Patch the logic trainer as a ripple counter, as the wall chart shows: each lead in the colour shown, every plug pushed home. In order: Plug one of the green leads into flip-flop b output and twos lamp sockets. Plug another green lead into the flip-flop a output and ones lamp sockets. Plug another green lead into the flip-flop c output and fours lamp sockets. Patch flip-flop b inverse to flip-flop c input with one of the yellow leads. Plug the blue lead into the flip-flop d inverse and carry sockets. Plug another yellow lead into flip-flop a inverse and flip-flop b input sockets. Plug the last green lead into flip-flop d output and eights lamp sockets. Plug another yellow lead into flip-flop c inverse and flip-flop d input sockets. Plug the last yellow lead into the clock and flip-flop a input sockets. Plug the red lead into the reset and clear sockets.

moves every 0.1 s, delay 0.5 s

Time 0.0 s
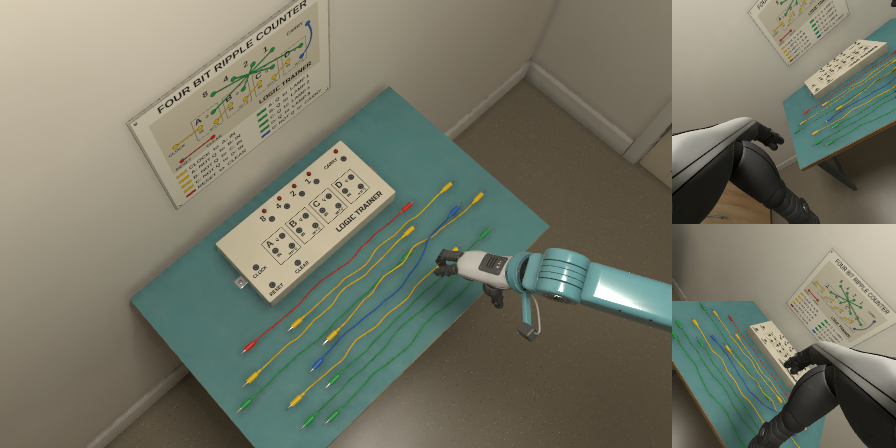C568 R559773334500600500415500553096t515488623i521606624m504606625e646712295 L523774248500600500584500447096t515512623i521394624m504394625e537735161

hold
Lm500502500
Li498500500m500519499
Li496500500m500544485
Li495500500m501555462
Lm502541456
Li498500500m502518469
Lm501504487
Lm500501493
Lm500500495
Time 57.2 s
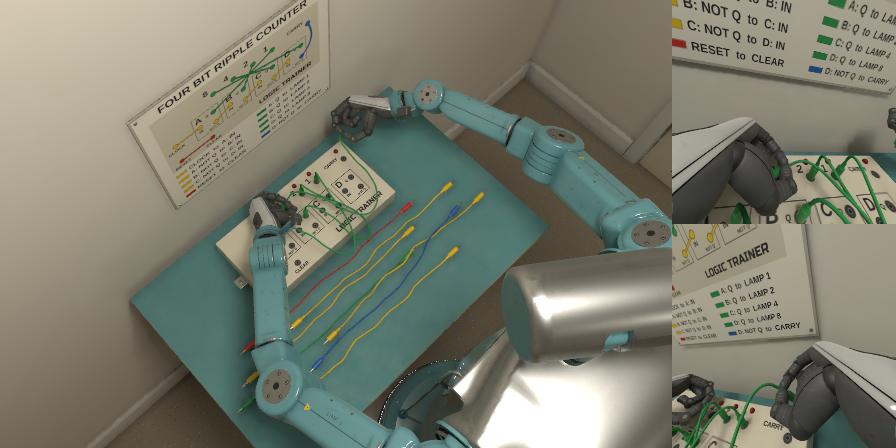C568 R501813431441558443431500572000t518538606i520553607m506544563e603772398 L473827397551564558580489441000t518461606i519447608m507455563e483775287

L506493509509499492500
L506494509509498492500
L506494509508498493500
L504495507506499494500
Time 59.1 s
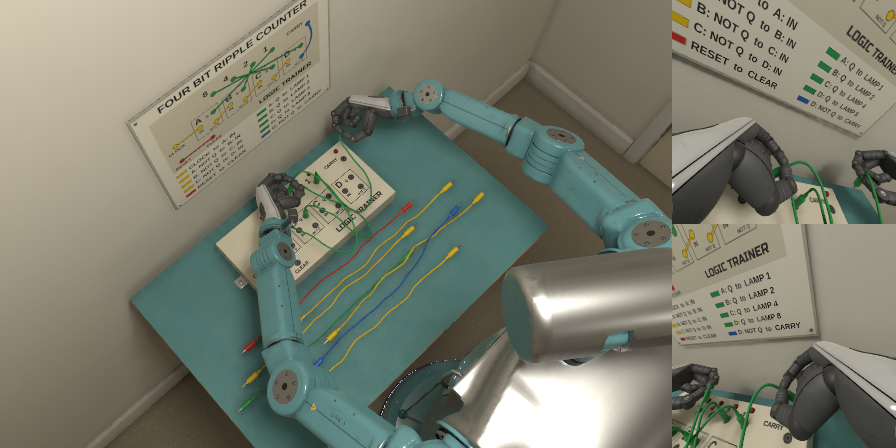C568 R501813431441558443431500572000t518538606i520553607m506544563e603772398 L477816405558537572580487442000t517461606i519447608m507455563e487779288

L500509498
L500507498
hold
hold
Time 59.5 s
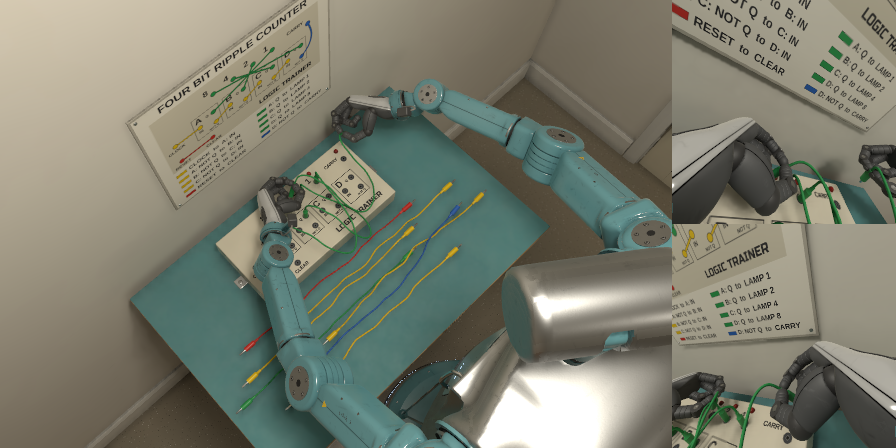C568 R501813431441558443431500572000t518538606i520553607m506544563e603772398 L478822406559534573580486442000t518461606i519447608m507455563e495783293

hold
hold
L499500498
L496498496500500501500
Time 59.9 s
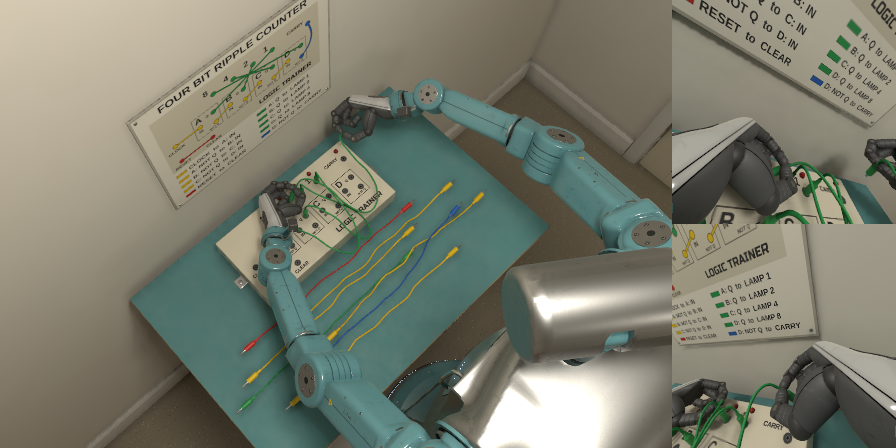C568 R501813431441558443431500572000t518538606i520553607m506544563e603772398 L478826405559534573580486442000t518461606i519447608m507455563e498784295

L494496493497501504500
L493494491493501507500
L492495489491501509500e468482483
L493497488491502508500e470478487
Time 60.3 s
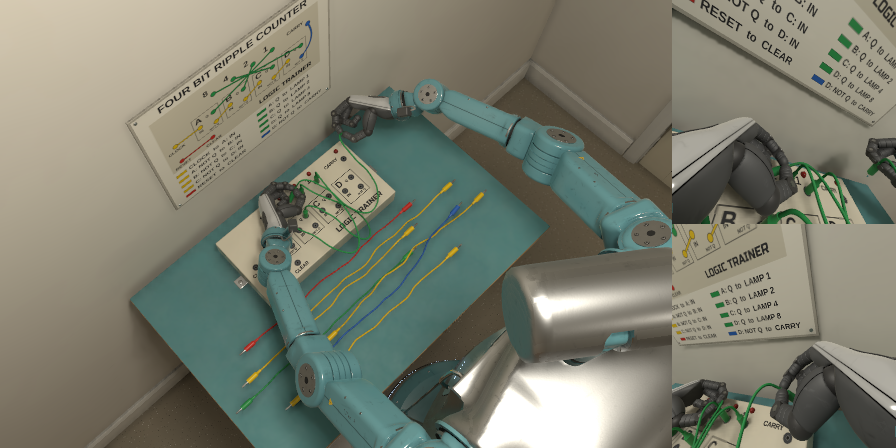C568 R501813431441558443431500572000t518538606i520553607m506544563e603772398 L478826405559534573580486442000t518461606i519447608m507455563e498784295

L494501489493501506500
L495505492494501505500
L498507494492502506500
L499507496489502508500
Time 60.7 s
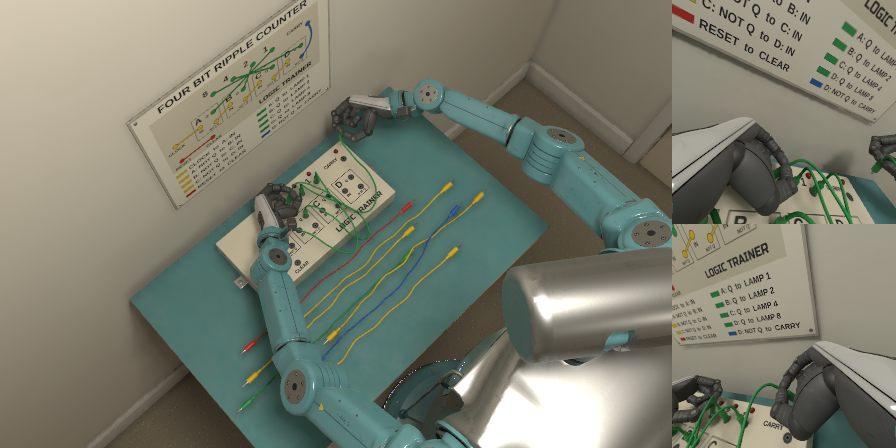C568 R501813431441558443431500572000t518538606i520553607m506544563e603772398 L476824402557543570580488442000t518461606i519446608m507455563e492782290

L499506497492501506500
L499506498496500502500
hold
hold
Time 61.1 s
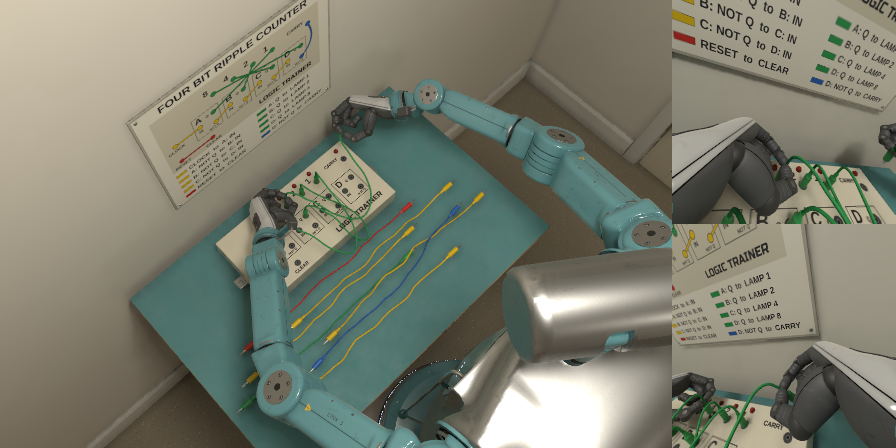C568 R501813431441558443431500572000t518538606i520553607m506544563e603772398 L473825398554555564580489441000t517462606i519446608m507455563e483775286

L500502499
L500500500499501501500t501496498i501504497m500501502
L500498500495501505500t501502500i500498499m499502507
L500497500490502510500t500505501i499493499m499500508
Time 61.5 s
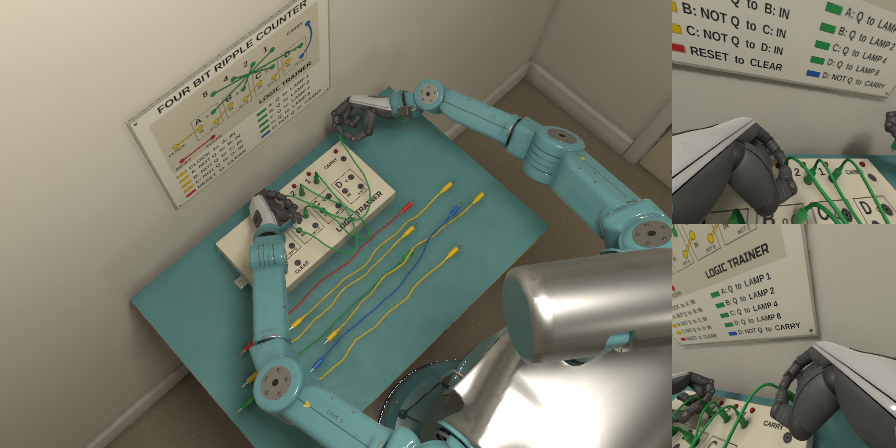C568 R501813431441558443431500572000t518538606i520553607m506544563e603772398 L473825398551563558580490441000t517462605i519446608m507455563e482773287

L500496500487502513500t501506502i499493500m500500509e498485511
L501497501487501514500t500504501m500500506e500484513
L501498501487501514500
L500499501486501514500t500497500i500503500
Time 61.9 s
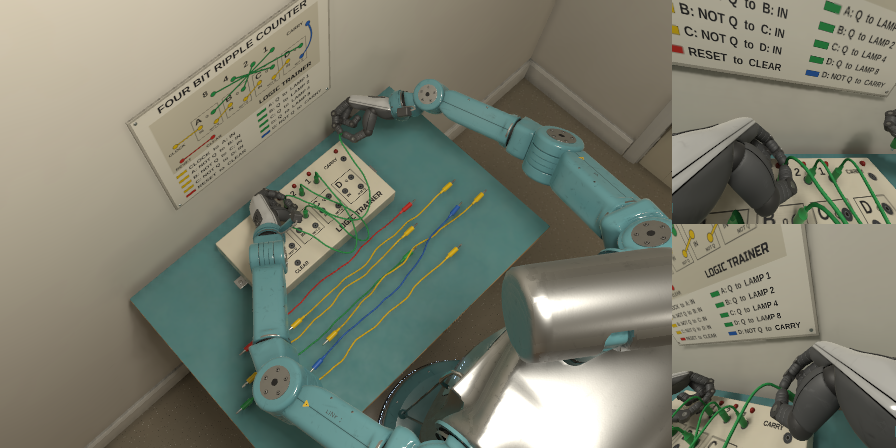C568 R501813431441558443431500572000t518538606i520553607m506544563e603772398 L473825398551565557580490441000t517462605i519446608m507455564e482773287

L500499501486501514500t500495500i501505500
L501500501487500513500i501505500
L501500501487500513500i501505500
L501500501487500513500i500505500
